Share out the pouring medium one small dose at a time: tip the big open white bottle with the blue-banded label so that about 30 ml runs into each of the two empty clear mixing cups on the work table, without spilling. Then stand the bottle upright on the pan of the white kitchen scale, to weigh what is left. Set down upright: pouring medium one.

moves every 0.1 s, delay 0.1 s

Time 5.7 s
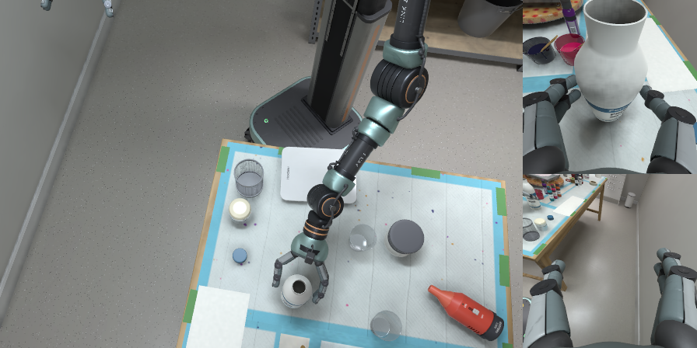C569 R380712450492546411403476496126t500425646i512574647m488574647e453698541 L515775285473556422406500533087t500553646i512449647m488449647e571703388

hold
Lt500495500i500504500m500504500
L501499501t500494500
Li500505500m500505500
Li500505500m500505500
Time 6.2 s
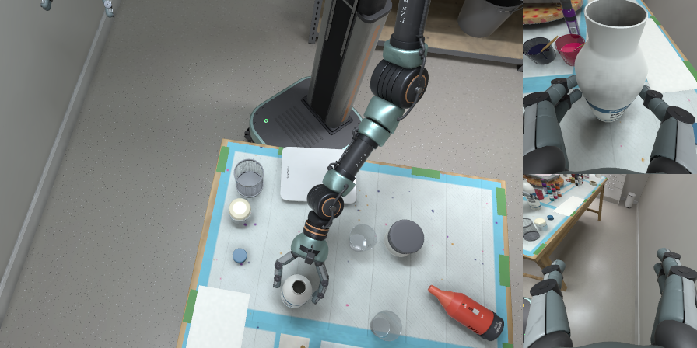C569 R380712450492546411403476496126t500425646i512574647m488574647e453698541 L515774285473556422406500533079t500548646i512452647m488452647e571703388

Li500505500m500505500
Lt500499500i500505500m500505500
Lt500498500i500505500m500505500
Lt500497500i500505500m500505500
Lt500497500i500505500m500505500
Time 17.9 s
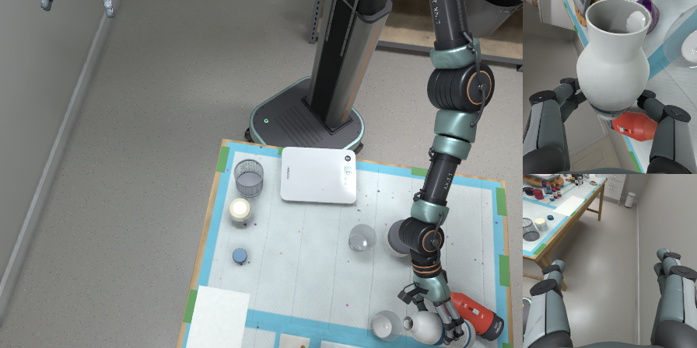C569 R380712450492546411403476496126t500425646i512574647m488574647e453698541 L593759260526558423467580550060t500540645i512464646m488463647e595686374

hold
hold
L499490508
L498482515500498500500
L496477524500495500500
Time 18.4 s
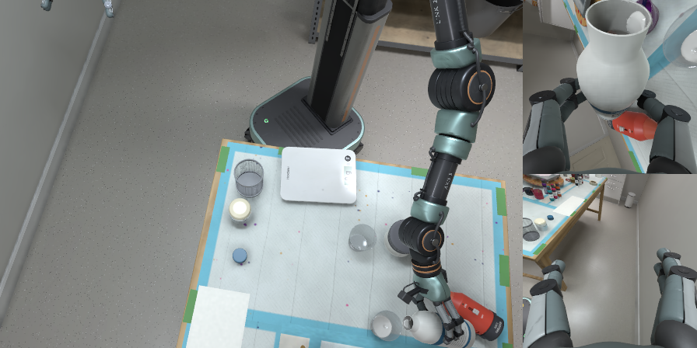C569 R380712450492546411403476496126t500425646i512574647m488574647e453698541 L592758261526559423467580550060t500540645i512464646m488463647e597686374

L493477533499492500500
L489479544499487499500
L487482551500483499500
L487487553500480500500
L487492553500479500500
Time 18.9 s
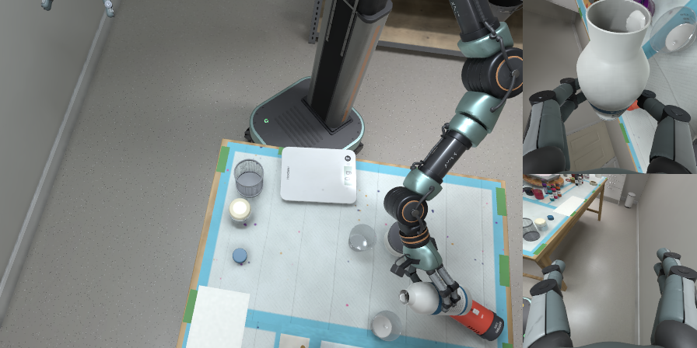C569 R380712450492546411403476496126t500425646i512574647m488574647e453697541 L588748282541558430458580542060t500540645i512464646m488463647e611679378

L487498554500479500500
L488501553500479499500
L488505553500479499500
L487509553500479500500
L487515553500480500500
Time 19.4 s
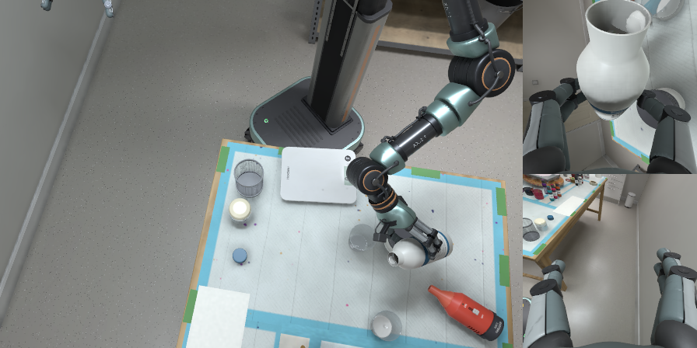C569 R380712450492546411403476496126t500425646i512574647m488574647e453698541 L583749309563558449445580524060t500540645i512464646m488463647e604692387

L488519549500482499500
L490522543500486499500
L493521533500491500500
L496518523500495500500
L498515515
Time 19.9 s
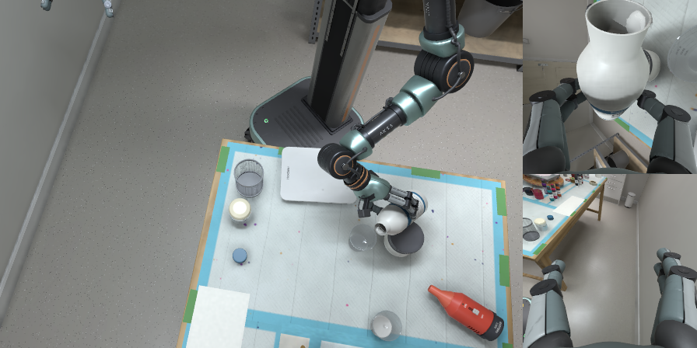C569 R380712450492546411403476496126t500425646i512574647m488574647e453698541 L578760331574558466441580510060t500540645i512464646m488463647e595704399

L499508508500499500500
hold
hold
hold
hold
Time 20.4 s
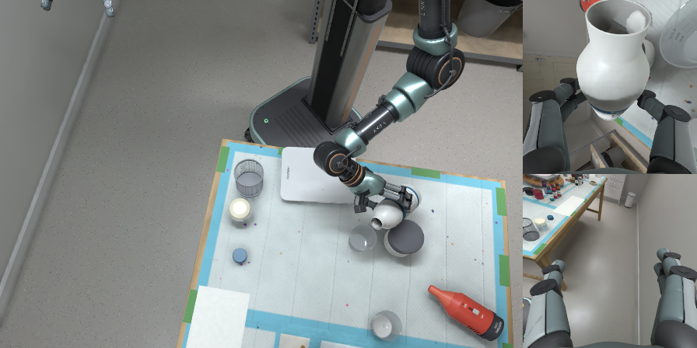C569 R380712450492546411403476496126t500425646i512574647m488574647e453698541 L578763333574558467441580509060t500540645i512464646m488463647e593705401

hold
L500499500
hold
hold
L501498501
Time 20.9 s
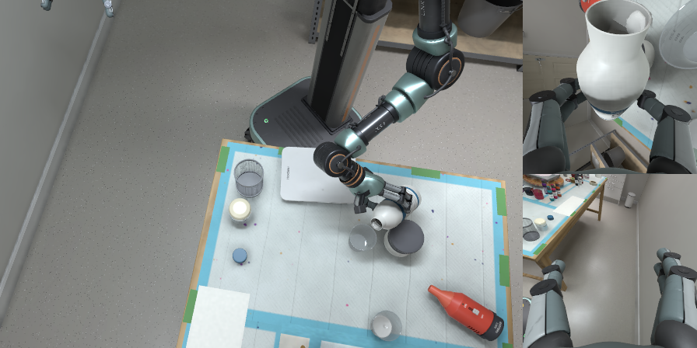C569 R380712450492546411403476496126t500425646i512574647m488574647e453698541 L578763333574558467441580509060t500540645i512464646m488463647e593705400

hold
L501498501501500499500
L500500501504500495500
L500502501508500492500
L500503502510500490500
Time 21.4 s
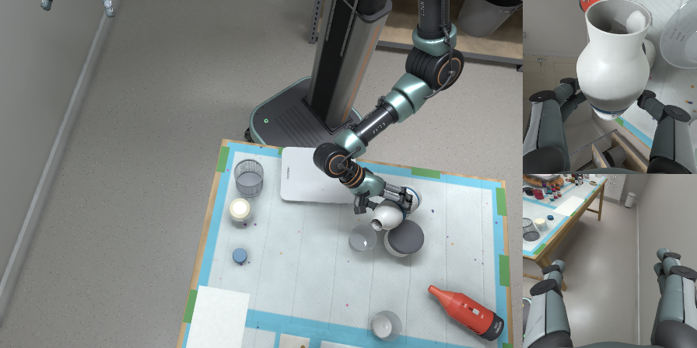C569 R380712450492546411403476496126t500425646i512574647m488574647e453698541 L578764333577556469444582512060t500540645i512464646m488463647e590706400

L501503502510500489500
L501502501510500489500
L500500501509500490500
L500499501506500493500
hold
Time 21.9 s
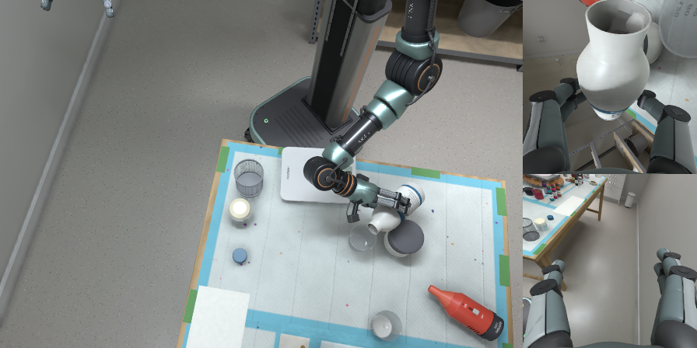C569 R380712450492546411403476496126t500425646i512574647m488574647e453698541 L578765333586546478460588526060t500540645i512464646m488463647e579708398

hold
hold
hold
L500498500501500499500
L500498500502500498500
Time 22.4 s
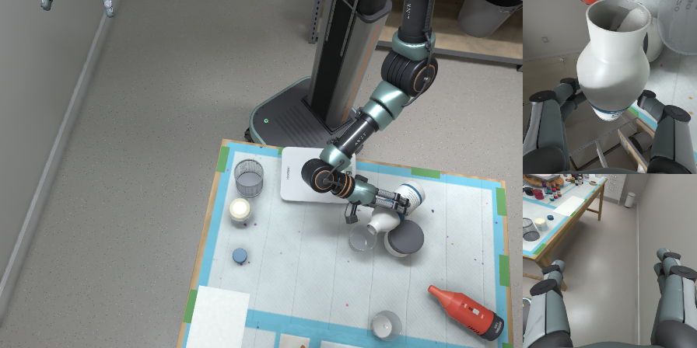C569 R380712450492546411403476496126t500425646i512574647m488574647e453698541 L579766334587545479461588527060t500540645i512464646m488463647e579708398

L500497501502500497500
L500497501502500497500
L500497501502500498500
L500497501502500498500
hold
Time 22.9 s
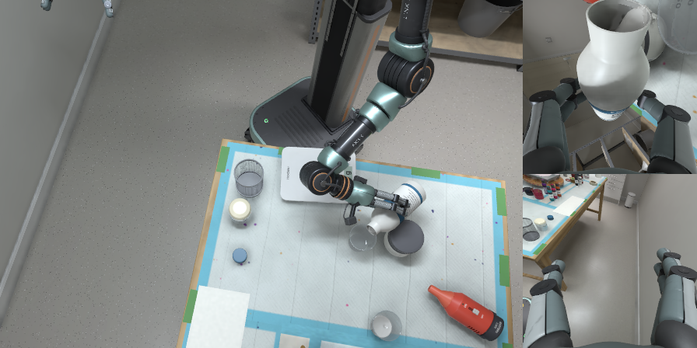C569 R380712450492546411403476496126t500425646i512574647m488574647e453698541 L578765333589542480465589530060t500540645i512464646m488463647e577708398

hold
L500498501
hold
hold
hold
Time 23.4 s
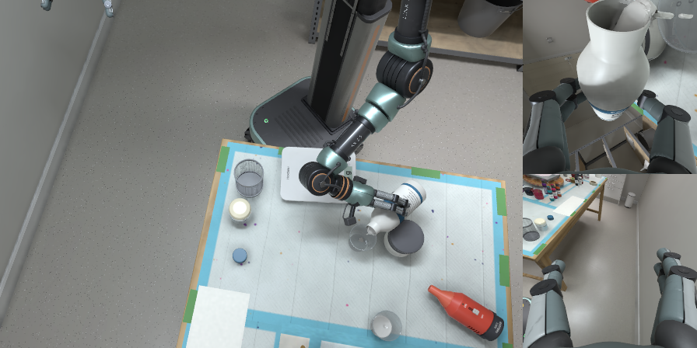C569 R380712450492546411403476496126t500425646i512574647m488574647e453698541 L578765333589541480466589531060t500540645i512464646m488463647e576708398

hold
hold
hold
hold
hold
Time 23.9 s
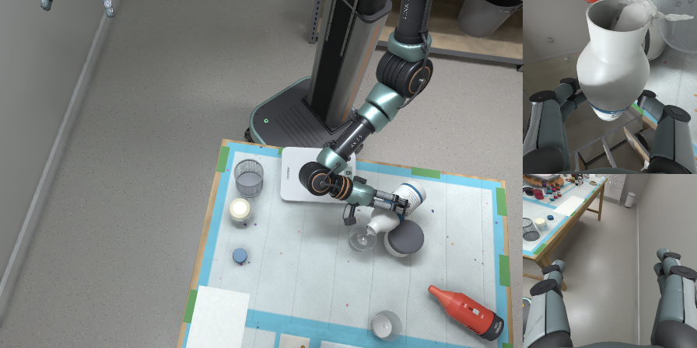C569 R380712450492546411403476496126t500425646i512574647m488574647e453698541 L578765333589541480466589531060t500540645i512464646m488463647e576708398

hold
hold
hold
L501498501501500499500
hold
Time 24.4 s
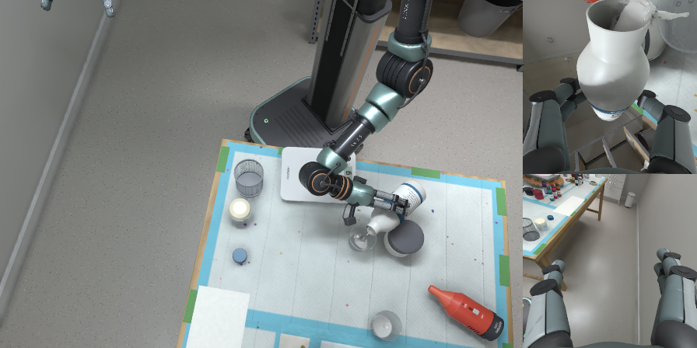C569 R380712450492546411403476496126t500425646i512574647m488574647e453698541 L578765333589541480466589531060t500540645i512464646m488463647e576708398

L500498501501500499500
hold
hold
hold
hold
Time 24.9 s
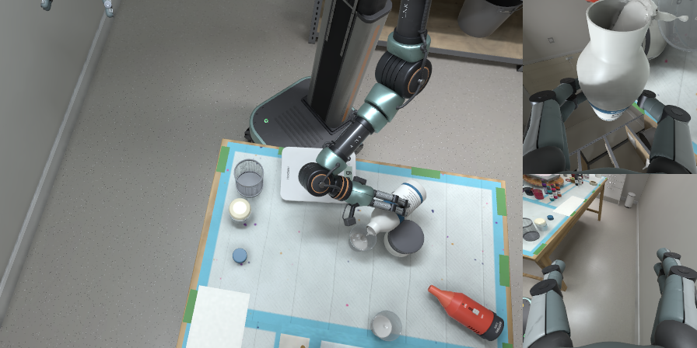C569 R380712450492546411403476496126t500425646i512574647m488574647e453698541 L578765333589540481467589532060t500540645i512464646m488463647e576708397

hold
hold
L501498501499500501500
L501499501494500506500
L502500502489500511500
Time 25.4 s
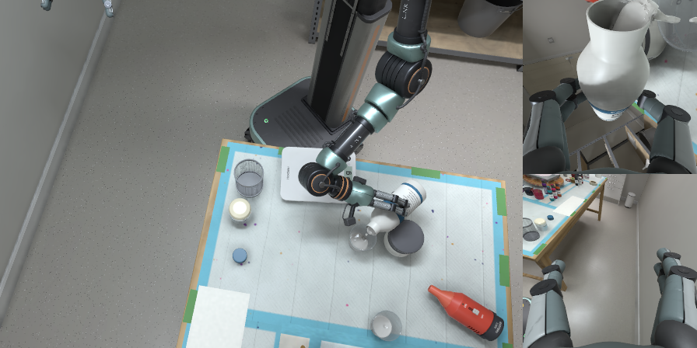C569 R380712450492546411403476496126t500425646i512574647m488574647e453698541 L578765333589542480465589531060t500540645i512464646m488463647e578708398

L502498502487500514500
L501495501487500514500
L500493500488500513500
L499492500489500512500
L499492499489500512500
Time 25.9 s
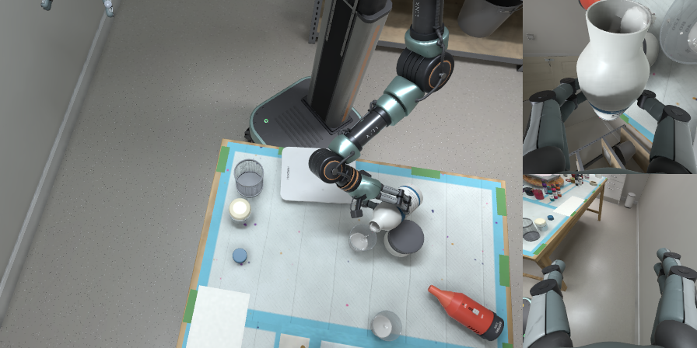C569 R380712450492546411403476496126t500425646i512574647m488574647e453698541 L578764333577557470444582512060t500540645i512464646m488463647e592705400

L499491499490500511500
L498487499490500511500
L498485499491500510500
L499489500494500506500
hold
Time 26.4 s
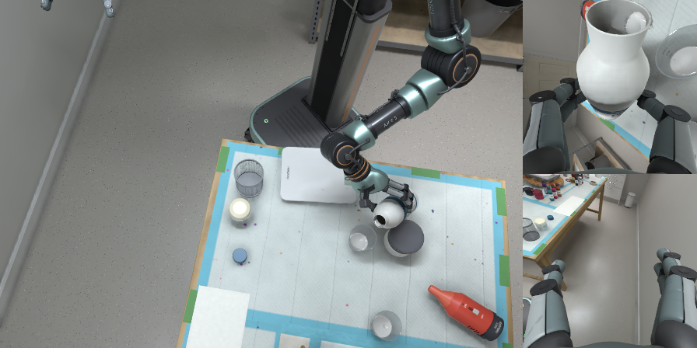C569 R380712450492546411403476496126t500425646i512574647m488574647e453697541 L577759332564564459429570499060t500540645i512464646m488463647e603700399

L500498501
hold
hold
hold
hold
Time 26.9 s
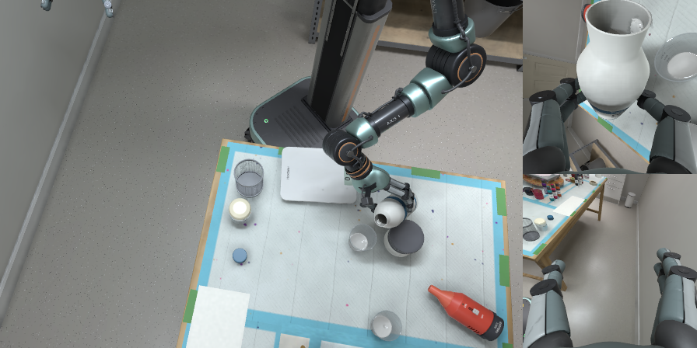C569 R380712450492546411403476496126t500425646i512574647m488574647e453698541 L576759332564564459429570499060t500540645i512464646m488463647e603700399

hold
hold
hold
hold
hold
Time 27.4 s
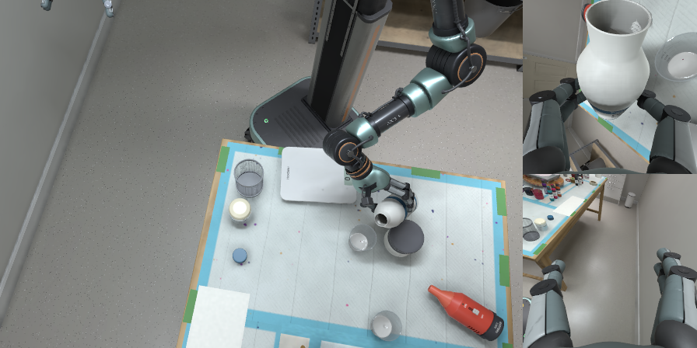C569 R380712450492546411403476496126t500425646i512574647m488574647e453698541 L577759332564564459429570499060t500540645i512464646m488463647e603700399

hold
L502504502504500496500
L503510503508500491500
L502511504510500489500
L501507503510500489500
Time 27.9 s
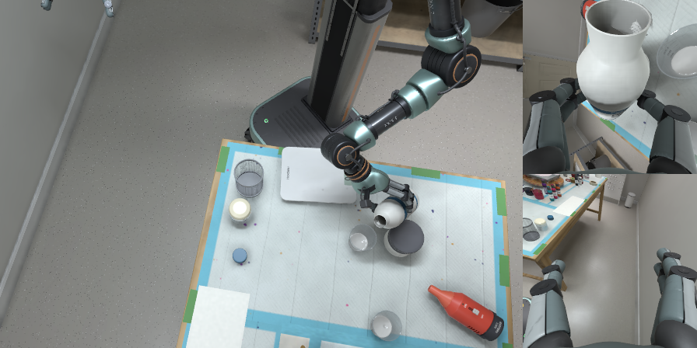C569 R380712450492546411403476496126t500425646i512574647m488574647e453698541 L577762332569562463435575504060t500540645i512464646m488463647e597703400

L501505503510500489500
L502504503510500489500
L502503502510500488500
L501502501510500489500
L500501501510500489500
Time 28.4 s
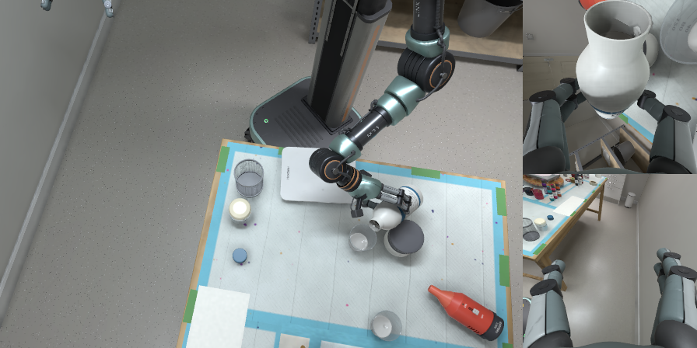C569 R380712450492546411403476496126t500425646i512574647m488574647e453698541 L578765333581552473451585518060t500540645i512464646m488463647e585707399

L500500501510500489500
hold
L500499501502500498500
hold
hold
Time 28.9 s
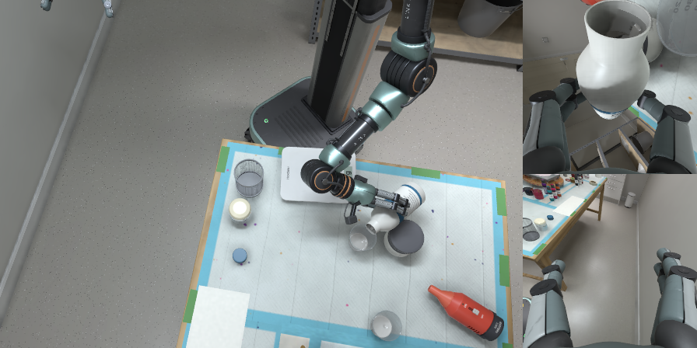C569 R380712450492546411403476496126t500425646i512574647m488574647e453698541 L578765333587545479461588527060t500540645i512464646m488463647e579708398

hold
L500498501501500498500
L500497501502500497500
L499497501503500497500
L500497500503500497500
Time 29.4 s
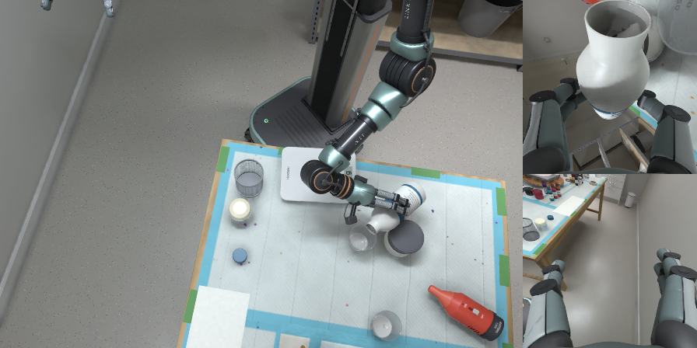C569 R380712450492546411403476496126t500425646i512574647m488574647e453698541 L578765333588543479463588529060t500540645i512464646m488463647e577708398

L500497500
L500497501501500498500
hold
L501498501501500499500
hold
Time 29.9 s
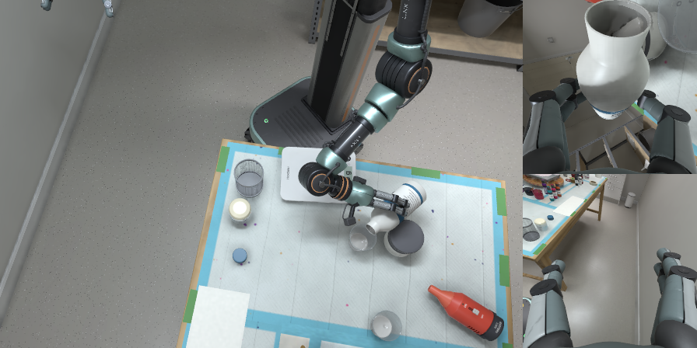C569 R380712450492546411403476496126t500425646i512574647m488574647e453698541 L578765333589541481466589531060t500540645i512464646m488463647e576708397

hold
L500498501
hold
hold
hold
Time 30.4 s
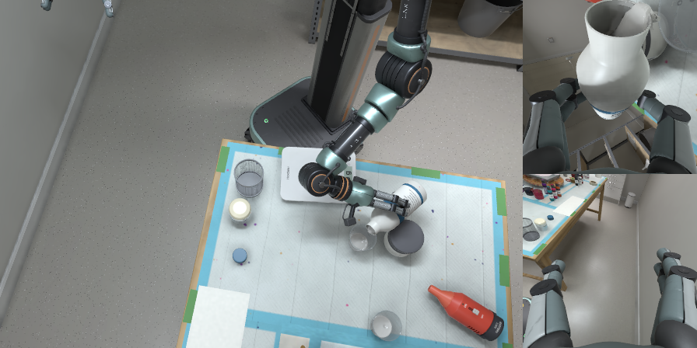C569 R380712450492546411403476496126t500425646i512574647m488574647e453698541 L578764333589540481467589532060t500540645i512464646m488463647e576708397

hold
hold
hold
hold
hold
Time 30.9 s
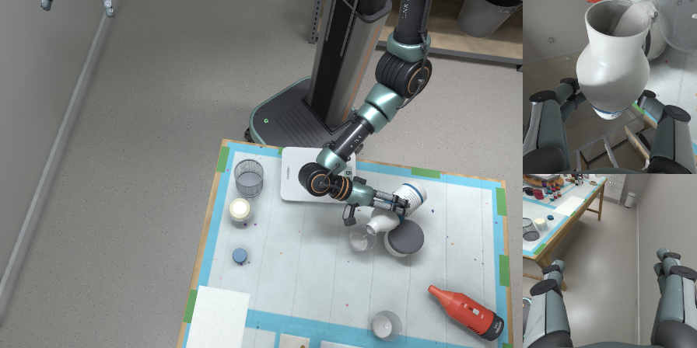C569 R380712450492546411403476496126t500425646i512574647m488574647e453698541 L578765333589540481467589532060t500540645i512464646m488463647e576708397

hold
hold
L500498501501500499500
hold
hold
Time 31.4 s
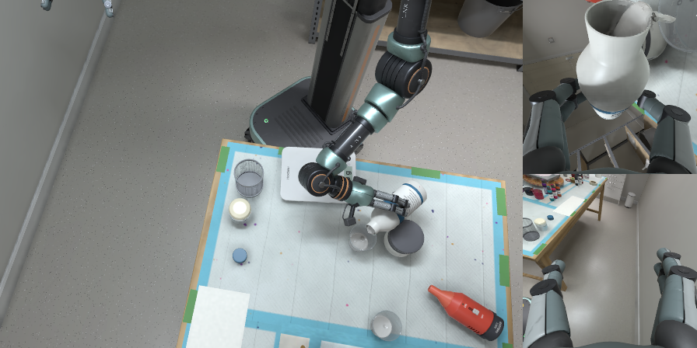C569 R380712450492546411403476496126t500425646i512574647m488574647e453698541 L578764333590540481467589533060t500540645i512464646m488463647e575708397

hold
hold
hold
hold
L501499501498500502500
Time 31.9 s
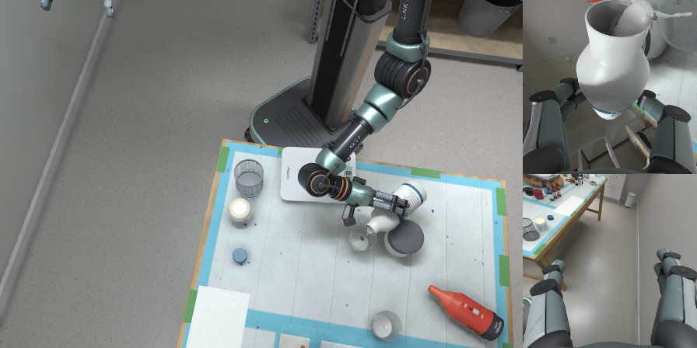C569 R380712450492546411403476496126t500425646i512574647m488574647e453698541 L578764333590540481467589533060t500540645i512464646m488463647e575708397

L501500501497500503500
hold
hold
hold
hold
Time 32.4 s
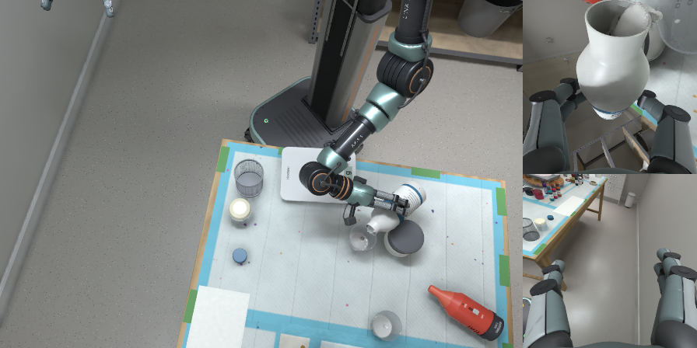C569 R380712450492546411403476496126t500425646i512574647m488574647e453698541 L578765333589542480465589530060t500540645i512464646m488463647e577708398

hold
hold
L501498501501500499500
L500497501
L500497501501500499500
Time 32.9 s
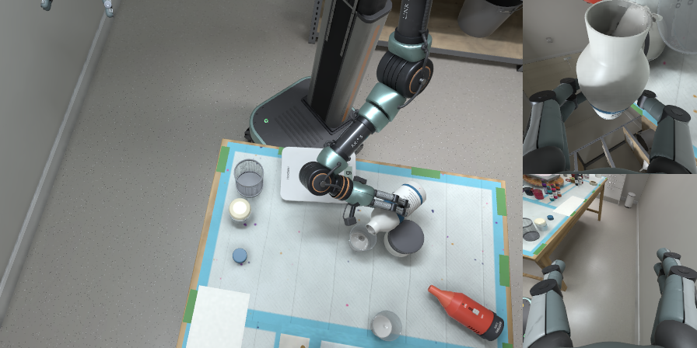C569 R380712450492546411403476496126t500425646i512574647m488574647e453698541 L578765333589541481466589531060t500540645i512464646m488463647e576708397

L500498501
hold
hold
hold
hold
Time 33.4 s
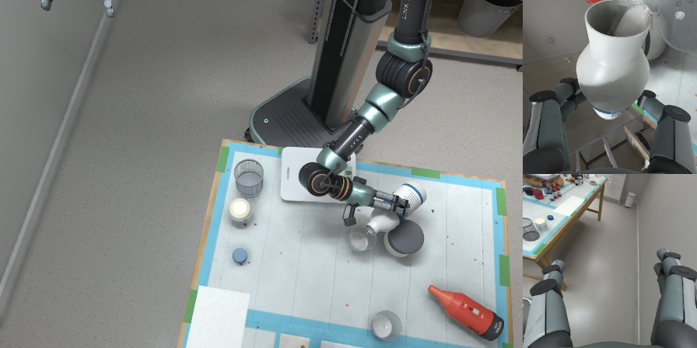C569 R380712450492546411403476496126t500425646i512574647m488574647e453698541 L578765333589541481466589532060t500540645i512464646m488463647e576708397

hold
hold
L501499501499500501500
L501499502494500506500
L502499502489500511500
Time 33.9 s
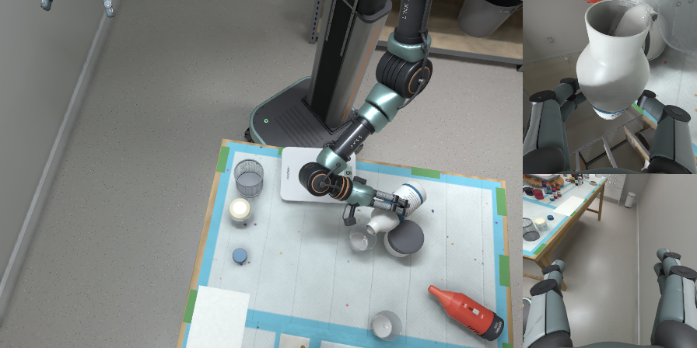C569 R380712450492546411403476496126t500425646i512574647m488574647e453698541 L578765333588542480465588530060t500540645i512464646m488463647e578708398

L502497502487500514500
L501495501487500515500
L500493500488500513500
L499492500489500512500
L498492499490500511500
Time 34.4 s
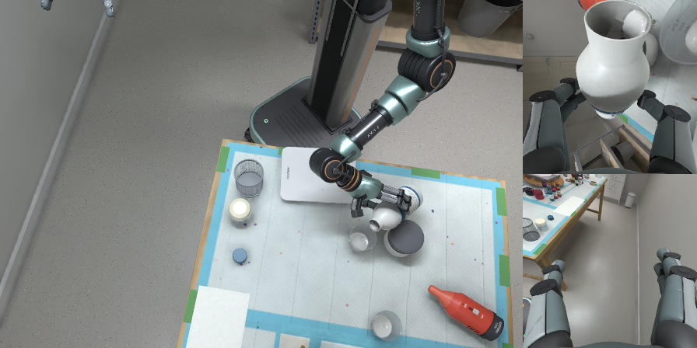C569 R380712450492546411403476496126t500425646i512574647m488574647e453698541 L578764333576557469444582512060t500540645i512464646m488463647e592705400

L498491499490500510500
L498487499490500510500
L499485499491500510500
L499489499494500506500
hold
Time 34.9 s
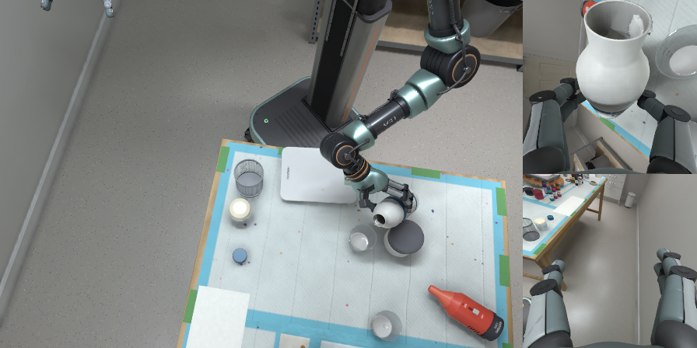C569 R380712450492546411403476496126t500425646i512574647m488574647e453697541 L577759332564564459429570499060t500540645i512464646m488463647e603700399

hold
L500498501
hold
L501498502500500500500
hold
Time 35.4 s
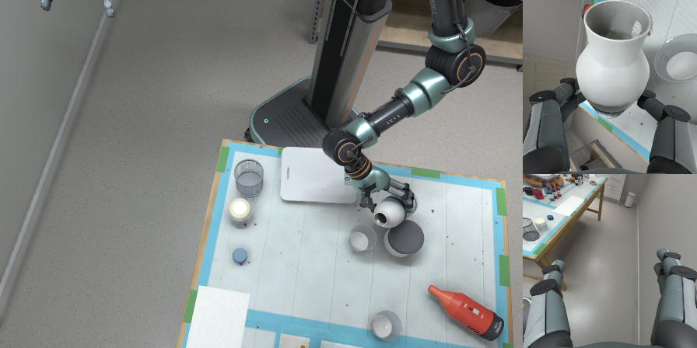C569 R380712450492546411403476496126t500425646i512574647m488574647e453698541 L576759332564564458429570498060t500540645i512464646m488463647e603700399

hold
hold
L498489503499501501500
L495480505497503503500
L492477508495505506500
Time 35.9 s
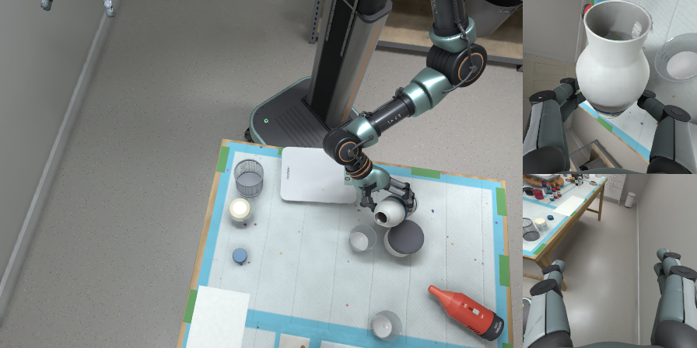C569 R380712450492546411403476496126t500425646i512574647m488574647e453698541 L576756332563565457428569498060t500540645i512464646m488463647e605698399

L490480512494506508500
L486482515492508510500
L483485516491509511500
L481488518491510513500
L481491518491510513500
